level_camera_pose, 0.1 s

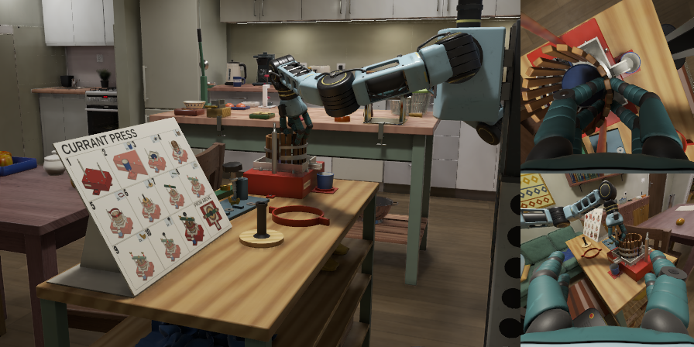R 407 123 1854, -77 19 -60, -57 22 79, 112, tips 19 -66 131, 19 66 131, -19 66 131, -19 -66 131. L 117 258 1686, 23 95 22, 67 1 -74, 2, tips 19 9 130, 19 -9 131, -19 -10 131, -19 9 131. Base. Camera 424, 0 21 98, 100 0 0
R602531714423519440443522579112t500500500i500500500m500500500r500500500 L529564671523595522567501426002t500500500i500500500m500500500r500500500 B500500500

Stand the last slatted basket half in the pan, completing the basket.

L529565672523594524569502427000t500487494i500521488m500522488r500477487
